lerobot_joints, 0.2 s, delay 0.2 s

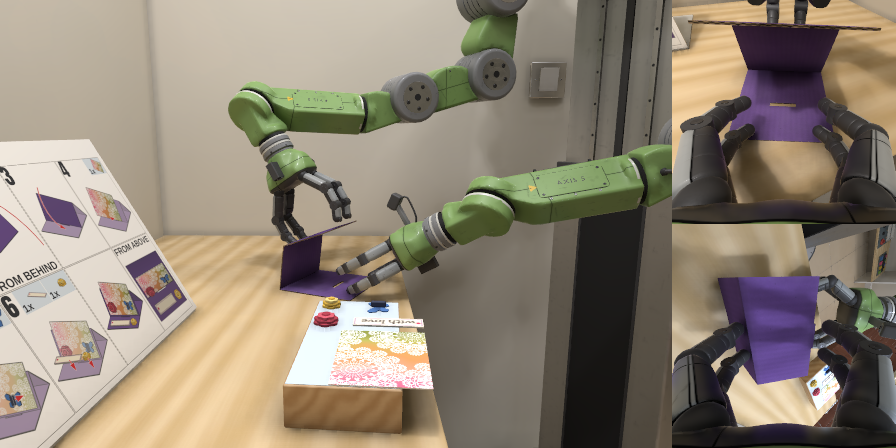R joints 8 5 58 31 137 156 -19, 478 -162 105, -34 41 -85, -54 65 53, 86, tips 18 -52 146, 18 50 146, -18 50 146, -18 -52 146. L joints -33 -37 45 71 44 -29 55, 427 -101 29, 55 -66 -51, -76 -64 0, 74, tips 18 45 147, 18 -45 147, -18 -44 146, -18 44 146. Torso joints 763. Base. Camera 807 667 274, -39 -90 -18, -92 40 -1
{"right_j1.pos": 8.0, "right_j2.pos": 5.0, "right_j3.pos": 57.6, "right_j4.pos": 30.6, "right_j5.pos": 136.6, "right_j6.pos": 156.3, "right_j7.pos": -18.9, "right_grip.pos": 68, "right_thumb_x.pos": 18.4, "right_thumb_y.pos": -52.0, "right_thumb_z.pos": 146.4, "right_index_x.pos": 18.4, "right_index_y.pos": 50.2, "right_index_z.pos": 146.5, "right_middle_x.pos": -18.4, "right_middle_y.pos": 49.6, "right_middle_z.pos": 146.4, "right_ring_x.pos": -18.4, "right_ring_y.pos": -51.5, "right_ring_z.pos": 146.4, "left_j1.pos": -32.7, "left_j2.pos": -37.4, "left_j3.pos": 44.9, "left_j4.pos": 71.1, "left_j5.pos": 43.9, "left_j6.pos": -29.0, "left_j7.pos": 54.5, "left_grip.pos": 58, "left_thumb_x.pos": 18.4, "left_thumb_y.pos": 45.1, "left_thumb_z.pos": 146.6, "left_index_x.pos": 18.4, "left_index_y.pos": -44.6, "left_index_z.pos": 146.8, "left_middle_x.pos": -18.4, "left_middle_y.pos": -44.0, "left_middle_z.pos": 146.4, "left_ring_x.pos": -18.4, "left_ring_y.pos": 44.4, "left_ring_z.pos": 146.4, "t1.pos": 763.1, "forward.pos": 0.0, "left.pos": 0.0, "turn_left.pos": 0.0}

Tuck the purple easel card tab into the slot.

{"right_j1.pos": 7.5, "right_j2.pos": 4.3, "right_j3.pos": 56.5, "right_j4.pos": 33.3, "right_j5.pos": 136.8, "right_j6.pos": 154.4, "right_j7.pos": -16.8, "right_grip.pos": 51, "right_thumb_x.pos": 18.4, "right_thumb_y.pos": -44.5, "right_thumb_z.pos": 146.4, "right_index_x.pos": 18.4, "right_index_y.pos": 31.3, "right_index_z.pos": 140.8, "right_middle_x.pos": -18.4, "right_middle_y.pos": 30.8, "right_middle_z.pos": 140.5, "right_ring_x.pos": -18.4, "right_ring_y.pos": -36.4, "right_ring_z.pos": 145.4, "left_j1.pos": -32.8, "left_j2.pos": -36.7, "left_j3.pos": 43.9, "left_j4.pos": 70.0, "left_j5.pos": 43.9, "left_j6.pos": -28.8, "left_j7.pos": 53.9, "left_grip.pos": 58, "left_thumb_x.pos": 18.4, "left_thumb_y.pos": 45.1, "left_thumb_z.pos": 146.6, "left_index_x.pos": 18.4, "left_index_y.pos": -44.9, "left_index_z.pos": 146.8, "left_middle_x.pos": -18.4, "left_middle_y.pos": -43.0, "left_middle_z.pos": 147.4, "left_ring_x.pos": -18.4, "left_ring_y.pos": 35.4, "left_ring_z.pos": 147.4, "t1.pos": 762.4, "forward.pos": 0.0, "left.pos": 0.1, "turn_left.pos": 0.0}
